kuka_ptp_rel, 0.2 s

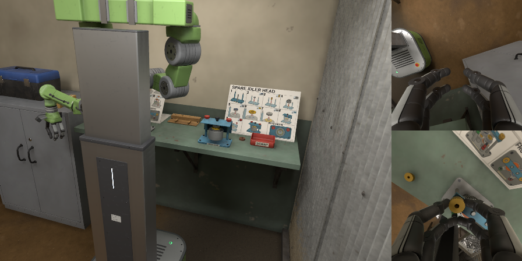R joints -55 21 59 22 135 127 -120, 389 247 138, 0 1 -100, 64 -77 -1, 22, tips 19 -18 146, 18 20 146, -18 6 141, -18 -4 141. L joints 80 -15 44 72 136 125 -54, 146 572 -12, 0 0 -100, 34 94 0, 24, tips 19 20 146, 18 -20 147, -18 -20 147, -18 19 147. Torso joints 746. Base. Camera -987 -561 626, 89 25 -37, 28 -96 4

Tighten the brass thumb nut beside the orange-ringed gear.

R: PTP_REL {A1 -0.53, A2 0.91, A3 -3.83, A4 4.55, A5 -1.08, A6 2.06, A7 22.62}
R: GRIP(7.0)
R: SET_thumb({thumb_x 0.0, thumb_y 1.2, thumb_z -0.5})
R: SET_index({index_x 0.0, index_y -1.1, index_z -1.0})
R: SET_ring({ring_x 0.0, ring_y 1.0, ring_z 0.0})
L: PTP_REL {A1 0.03, A2 -0.05, A3 0.03, A4 0.05, A5 0.00, A6 0.02, A7 -0.04}
L: GRIP(23.4)
